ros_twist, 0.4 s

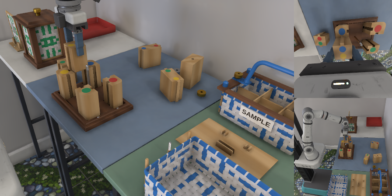R 450 202 173, -1 0 -100, 7 -100 0, 52. Base. Camera 164 -538 517, 50 65 -57, 80 -60 2

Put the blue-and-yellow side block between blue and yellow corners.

twist: {linear: {x: -0.001, y: 0.001, z: -0.008}, angular: {x: 0.00, y: 0.00, z: 0.00}}
gripper: {position: 0.044}
cmd_vel: {linear: {x: 0.000, y: 0.000}, angular: {z: 0.000}}
